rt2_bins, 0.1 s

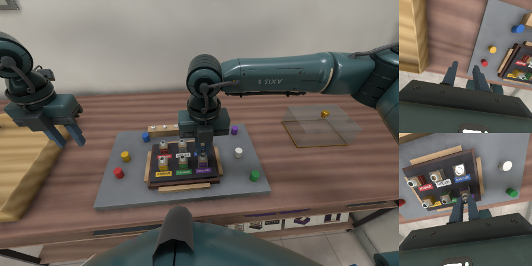R 401 -47 120, 0 0 -100, -1 -100 0, 12. L 429 278 161, 1 1 -100, -1 -100 -1, 36. Base. Camera 110 -8 481, 70 -7 -71, -10 -99 0

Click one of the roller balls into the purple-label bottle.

0 128 128 126 128 128 128 255 128 128 128 128 128 128 172 128 128 128
